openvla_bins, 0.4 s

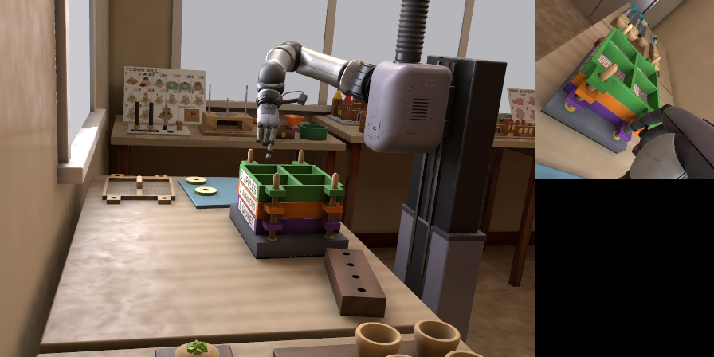R 5 -66 1362, -7 97 25, -6 24 -97, 48, tips 13 -2 105, 13 81 106, 5 37 63, -8 34 56. Base. Camera 420, 7 -97 -25

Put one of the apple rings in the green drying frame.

120 164 163 129 114 124 152 128 128 128 128 128 128 128 128 128 128 128 128 128 128 128
